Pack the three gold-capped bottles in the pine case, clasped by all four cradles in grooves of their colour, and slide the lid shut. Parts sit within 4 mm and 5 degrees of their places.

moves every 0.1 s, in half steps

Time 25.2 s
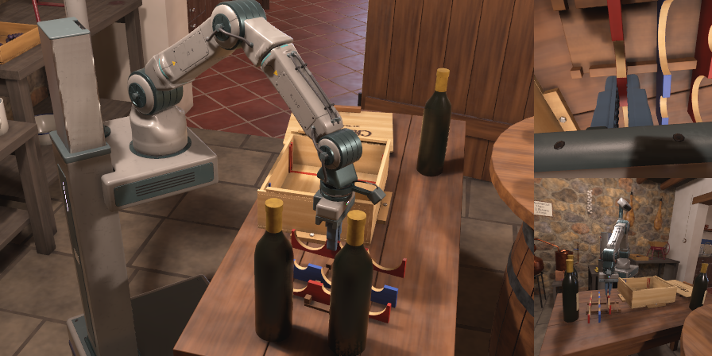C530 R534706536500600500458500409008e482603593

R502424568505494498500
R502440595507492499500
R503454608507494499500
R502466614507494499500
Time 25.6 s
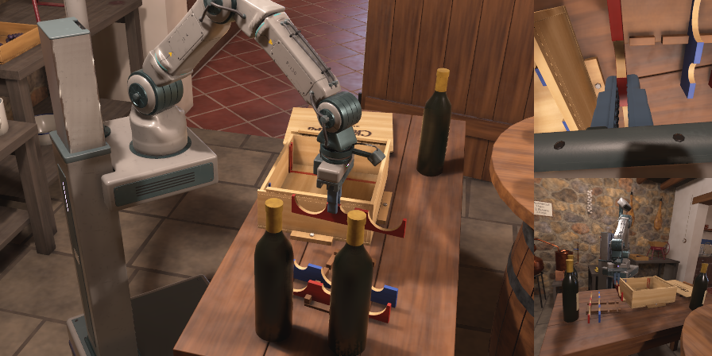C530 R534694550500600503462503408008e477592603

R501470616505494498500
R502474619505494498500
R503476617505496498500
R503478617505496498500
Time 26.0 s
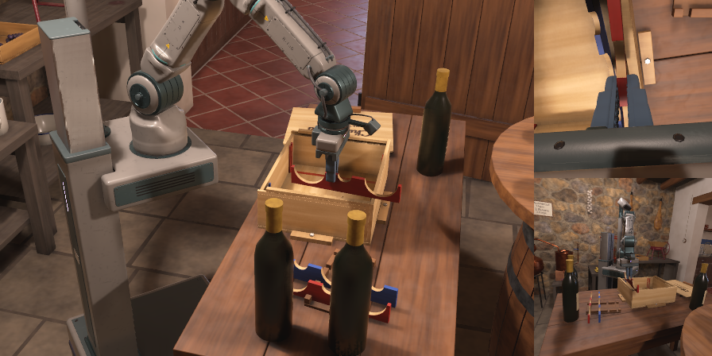C530 R535688577502600507465507406008e472583615

R502480619505494498500
R502482619507494499500
R500484618507496499500
R500488618505496498500
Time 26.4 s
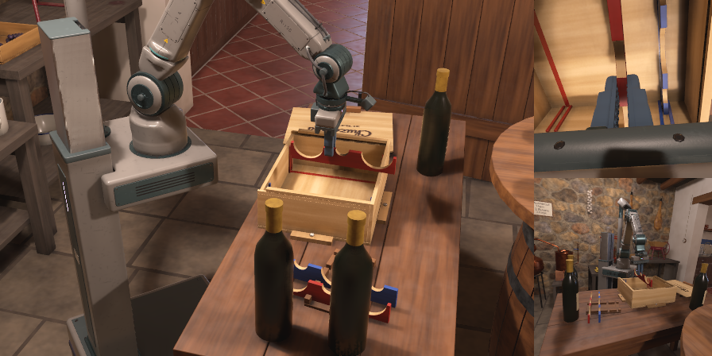C530 R535684600503599511469511406008e466577625

R501490621505494498500
R504494620505494498500
R503500617505496498500
R501512612505496498500
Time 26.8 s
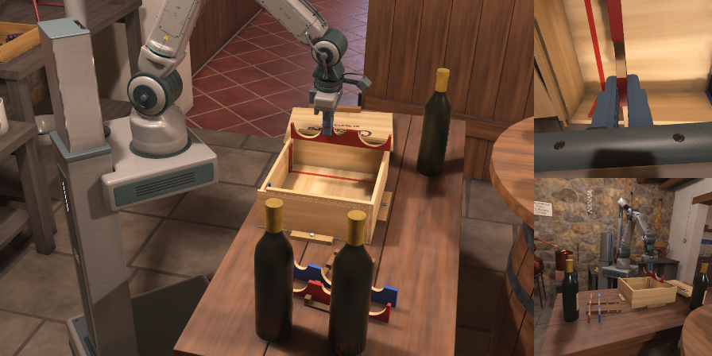C530 R536683625504599514472515405008e463574632

R501520603505496498500
R501528574
R500530545
R500522518
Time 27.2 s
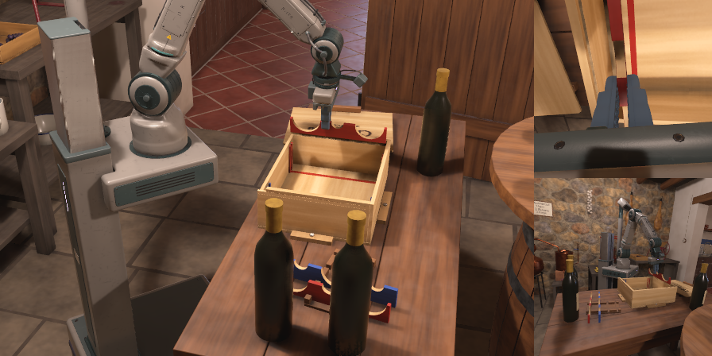C530 R536688641504599516474517405008e465575636

hold
hold
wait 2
R500500500
R499504502
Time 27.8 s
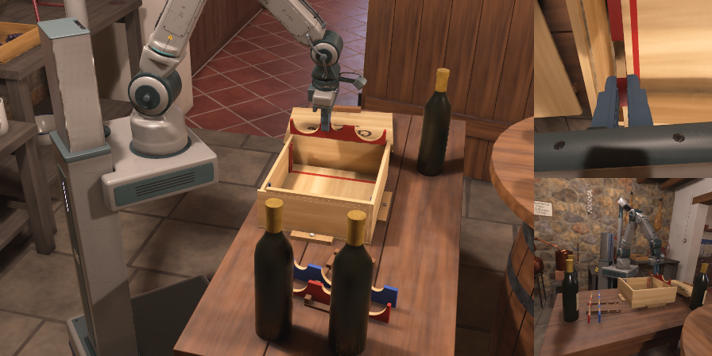C530 R536689641504599517474517405008e465575636

R497508501
R497512501
R498512499
R500512500503498499500
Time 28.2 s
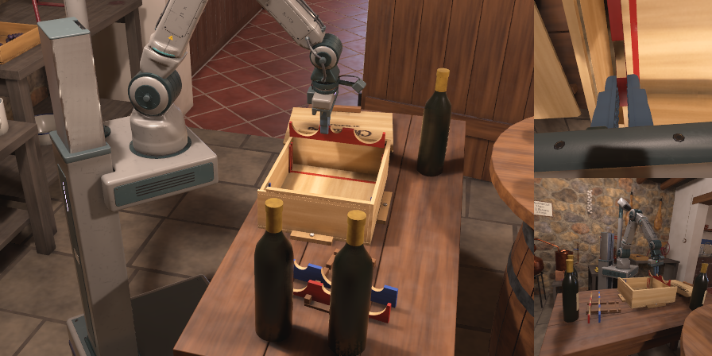C530 R536692641504599517474517405008e466576636

R500512500
R500512500500500500500
R502512501
R502512501
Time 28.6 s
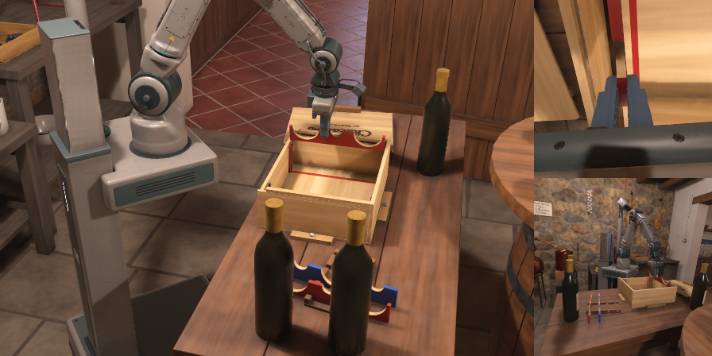C530 R536694641504598517474518405008e468577636

R503512499e509504491
R500512500
R500510500
R500512500
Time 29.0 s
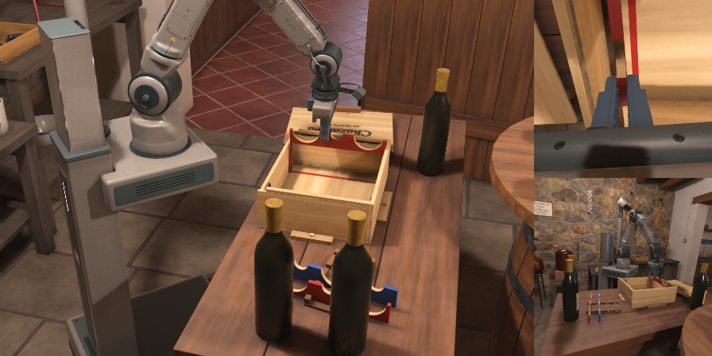C530 R536696641504598517474518405008e470577634

R500510500
R499508497
R499504497
R498504495
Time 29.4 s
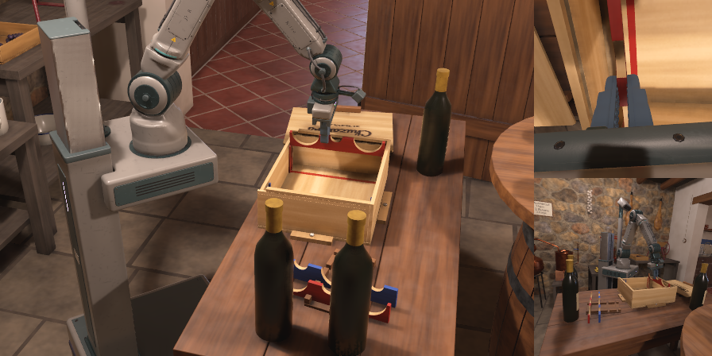C530 R536698641505598517475518405008e471578634

R499504497495500502500
R500504500489500504500
R501506503485498504500
R500508504485500504500
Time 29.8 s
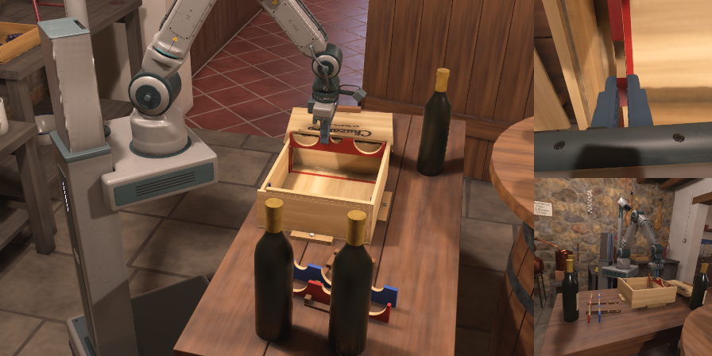C530 R536699641502599510474510404008e472578637

R500508504485500504500
R501506507485500504500
R502504505487500503500
hold
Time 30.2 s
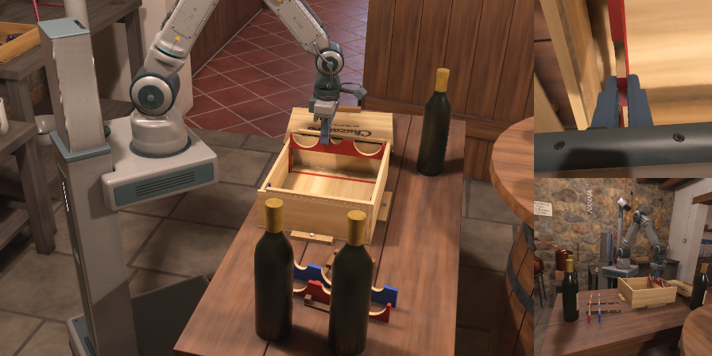C530 R536700642500600501474501403008e473579642

hold
hold
R500516500
R500534500
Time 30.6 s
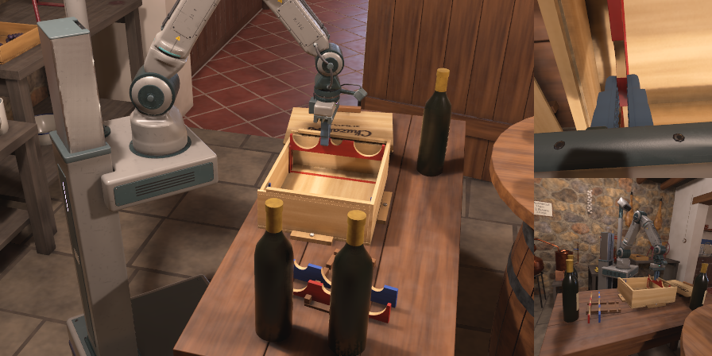C530 R536702642500600501474501403008e474579642

R500548500
R499548502
R499548502
R500548500
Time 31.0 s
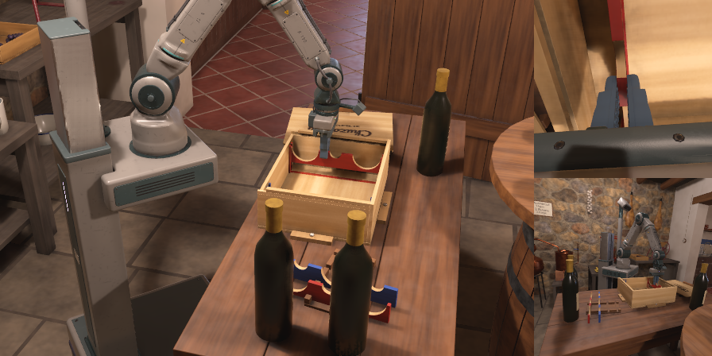C530 R536712642500600501474501403008e480584642

R500540500
R500530500
R500520500
R500514500
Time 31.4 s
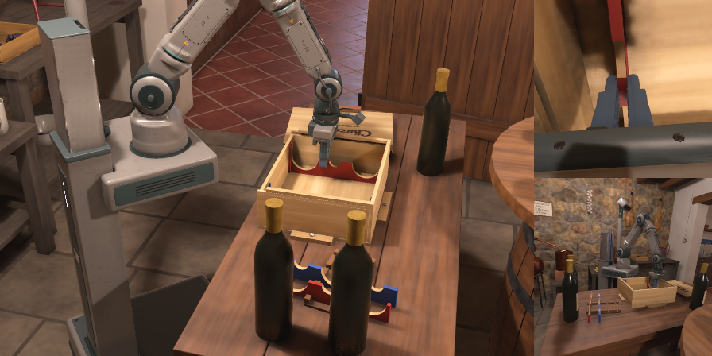C530 R536718642500600501474501403008e485587642

R500508500
hold
hold
R500500500500500500510
hold
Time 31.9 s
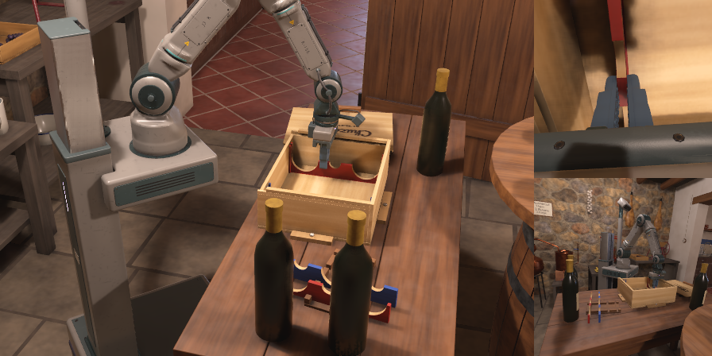C530 R536719642500600501474501403016e486587642

hold
hold
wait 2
R500476500
R500448500
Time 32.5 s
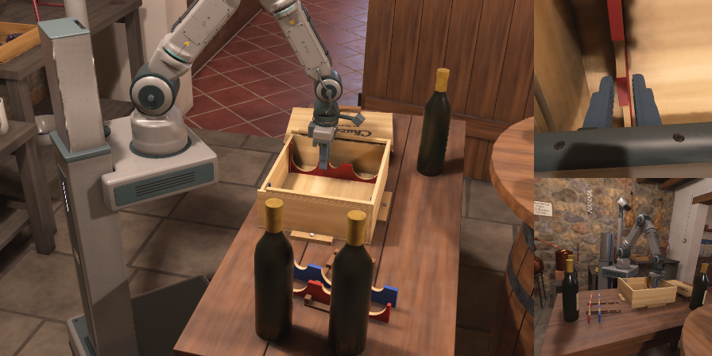C530 R536718642500600501474501403018e485587642

R500416500
R500398500500498500500
R499388497501496503500
R495392491500490509508
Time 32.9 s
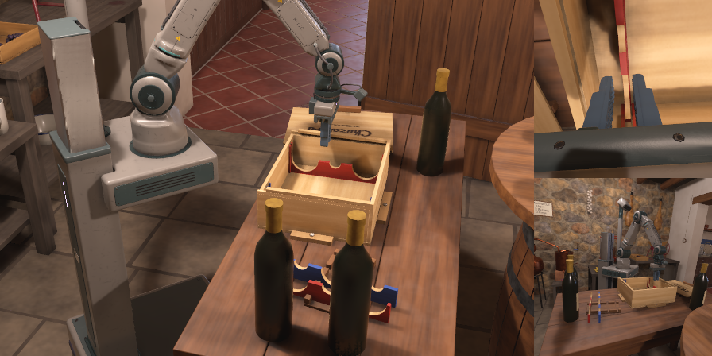C530 R536698642500600501475501403018e472578642

R493420470503482517500
R489452450505474522514
R486474429505470527500
R483480416502468528512
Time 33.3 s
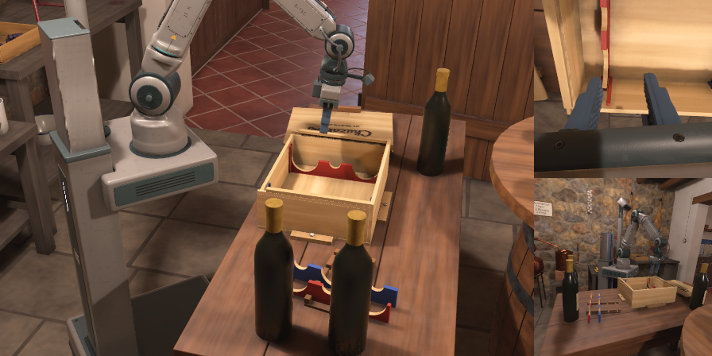C530 R534686633486599502491501400040e470577638

R481484406500470527500
R482488400498470526511
R482490395498470528500
R482490391496468527511
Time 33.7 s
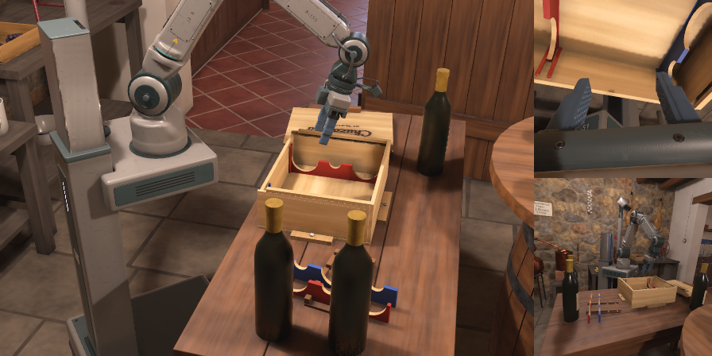C530 R530683614468595497512501401063e476581632

R480492386494470526500
R480494383492470525511
R480496383491470527500
R480498381489468526510e525528463
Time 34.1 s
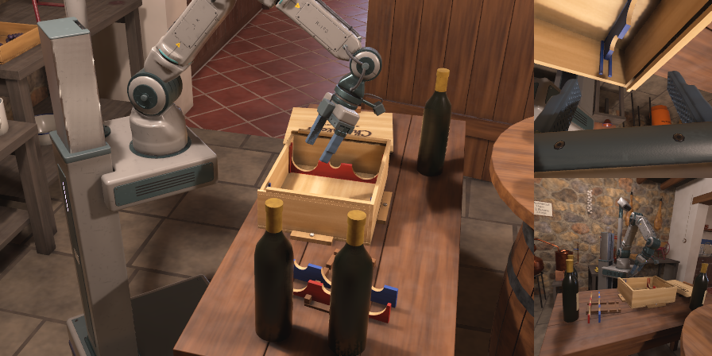C530 R527682593455588486530501405085e482586626

R479500378489468523500e522526464
R480500377487470522510
R480500377487470522500
R482504378485470522505
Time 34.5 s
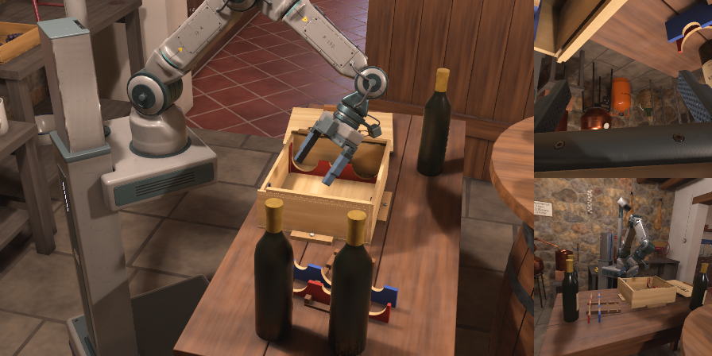C530 R522682566444576467552501415105e486592619

R480506377483470521500
R480508377484470519500
R482510378482470518500
R480512377480470517500
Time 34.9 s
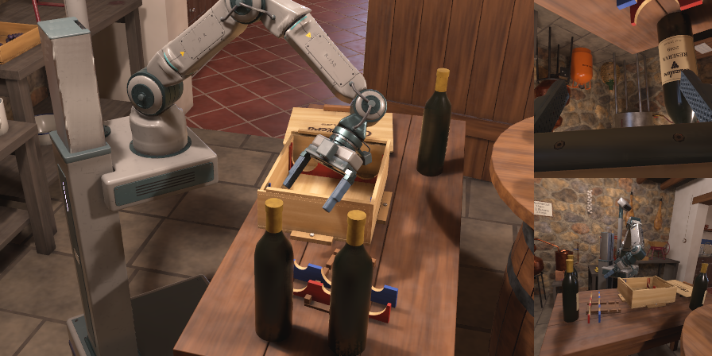C530 R518683541443564448568501427110e490598613

R481516379480470517500
R480520381480470514500
R480526387480472513500
R480532401481474511500
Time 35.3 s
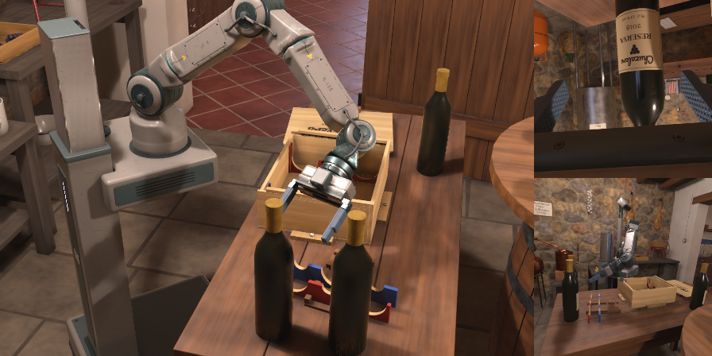C530 R514687517449549430581501442110e494604608

R481534426488482505500e510530471
R485530453495490502500
R491518478
hold
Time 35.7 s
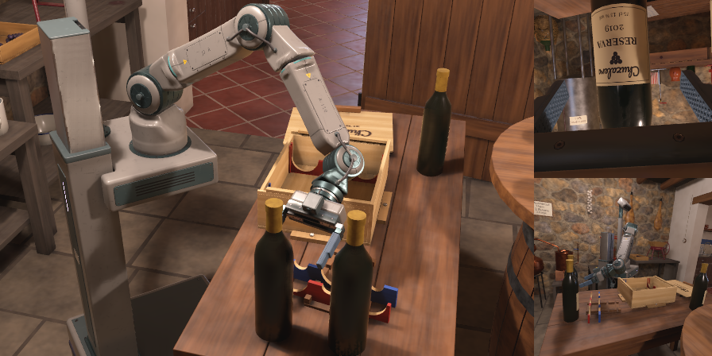C530 R511692506453544423586501449110e495610603

hold
hold
hold
R493506488
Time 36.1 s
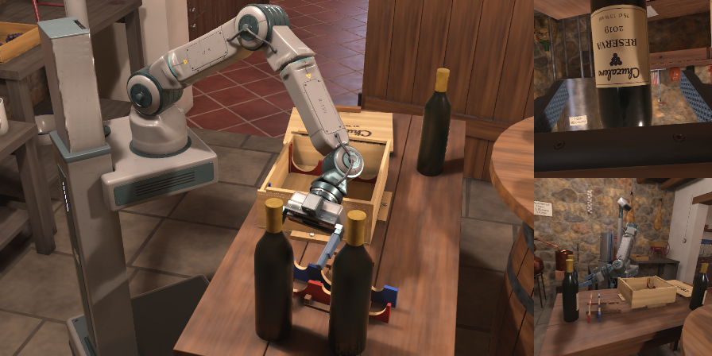C530 R510692506454544423586501449110e495609603

R484514474
R474520458498500499500
R471522455
R472522457
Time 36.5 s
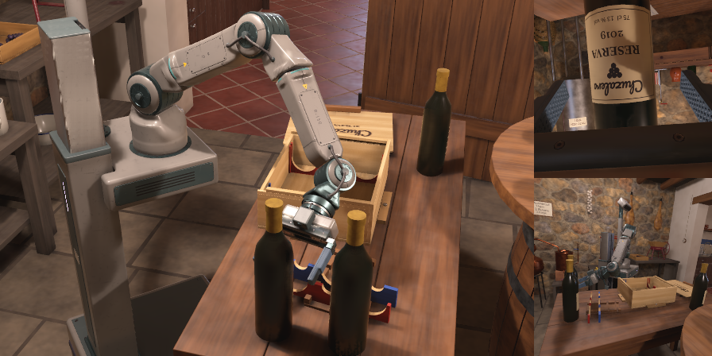C530 R505696498454543423586500449110e495613599

R476522462
R480518468
R484514474
R492508485
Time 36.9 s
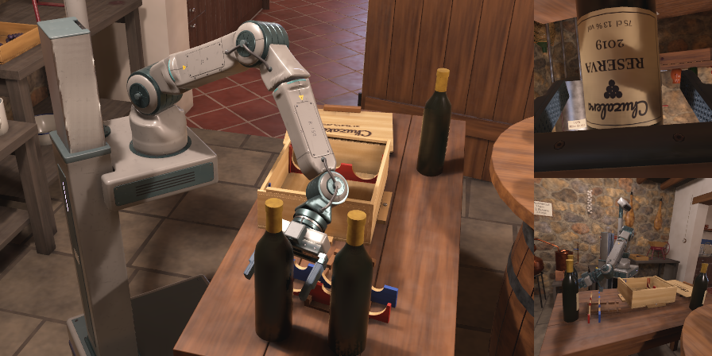C530 R502700491454543423586500449110e495616595

hold
hold
R499498502500500500460
R500498500500500500460
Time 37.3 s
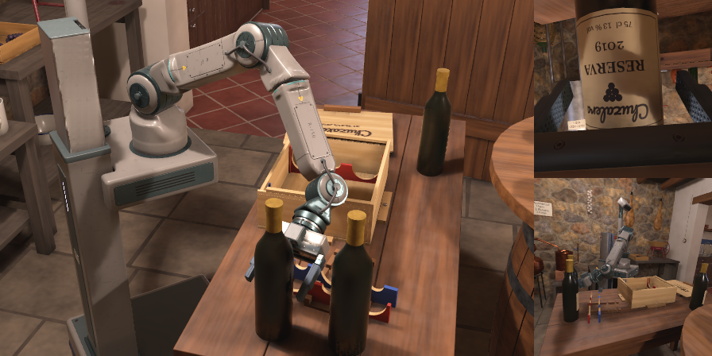C530 R501700491454543423586500449086e495617594

R500500500500500500460
R500500500500500500460
R500500500500500500490
R500500500500500500490
R500500500500500500490
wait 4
R500478500
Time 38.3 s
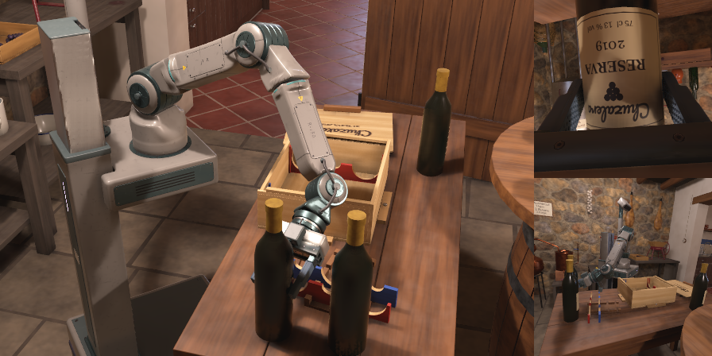C530 R501700491454543423586500449072e495617594

R501452503502502501500
R499416506505506498500
R498390521508510497500
R500388540513514497500
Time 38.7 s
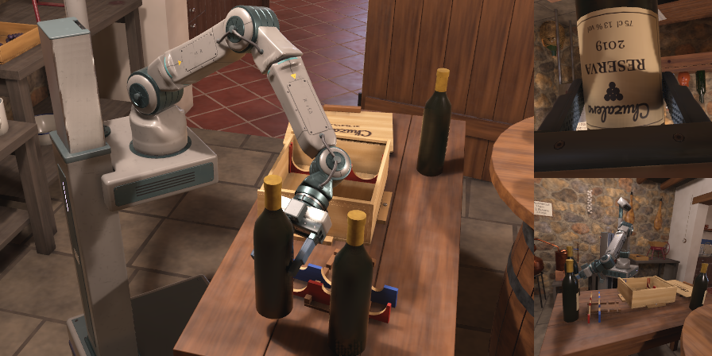C530 R501685494451549428583502445072e489608596

R500396563519516498500
R500416587526520497500
R501432603529520496500e461448525
R505456616530518497500
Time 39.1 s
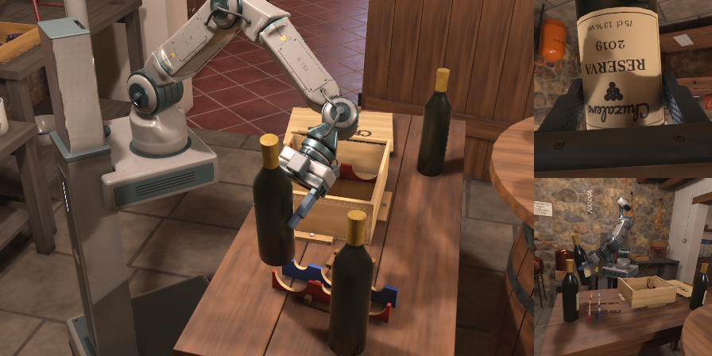C530 R501671511444562446575512435072e481596601

R509470622532516498500
R513482629535514497500
R514488630532514498500
R515494628532512498500
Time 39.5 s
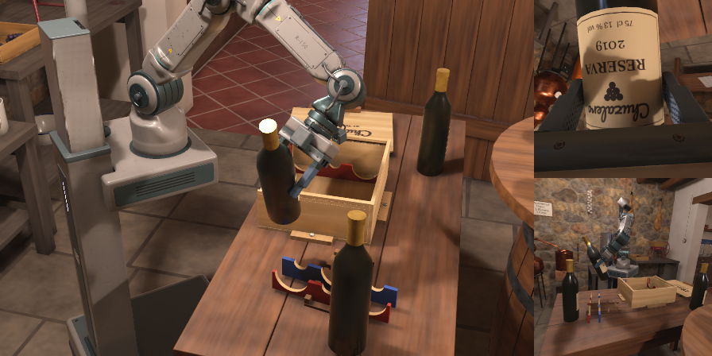C530 R503668533442573465570524433072e477590606

R517496629532510498500
R518498627534508499500
R518498627532508498500
R520498628532508498500
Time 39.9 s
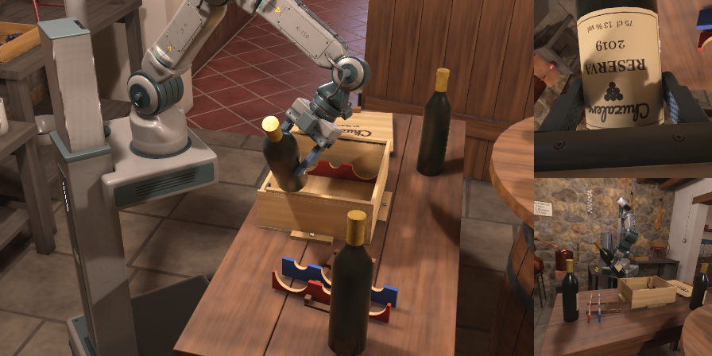C530 R507669558442580487567538436072e474586611

R521498629535506497500
R521498629535504497500
R522498627535504497500
R521498626538504496500
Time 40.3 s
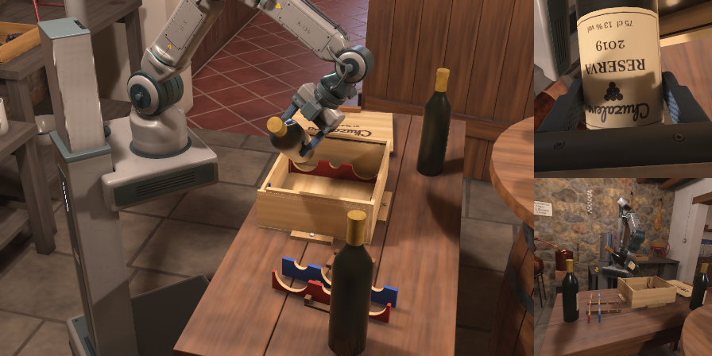C530 R512670586445583511566552445072e473584615

R520500628539502497500
R519502625540502495500
R519506621538502494500e503502499
R518512613538502494500
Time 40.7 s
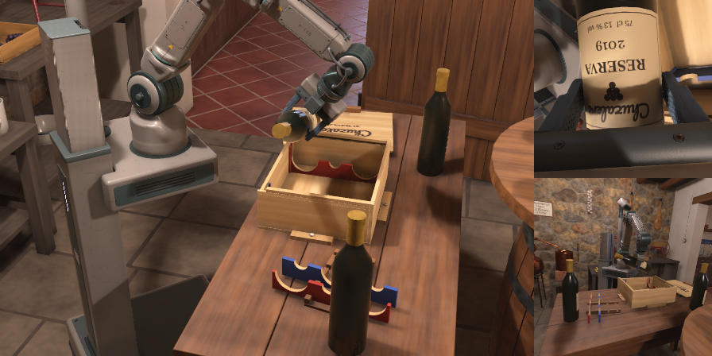C530 R515672610449579534568562460072e473583616

R514520603540500495500
R513536587541500493500
R510548570537500493500
R506550543527500495500
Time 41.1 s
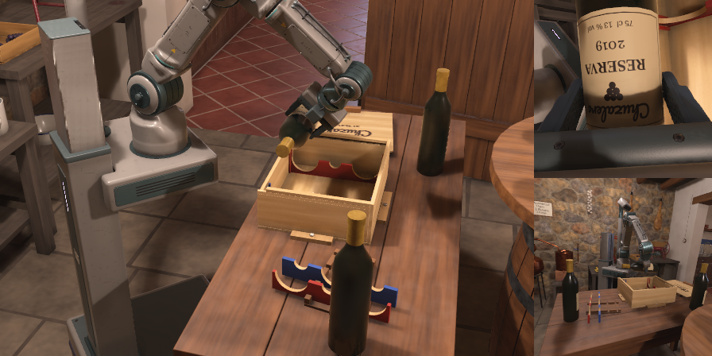C530 R518681627452570553571566477072e476586613

R502542523519500498500
R500524509
R499506502504502500500
hold
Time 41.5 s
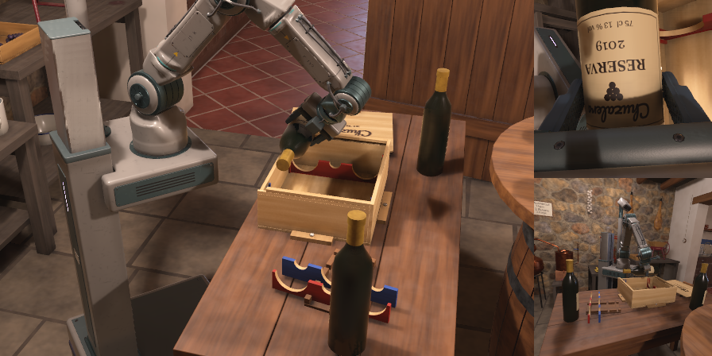C530 R518686628453567558572567480072e479590610

hold
hold
R501512498501498503500
R501532498
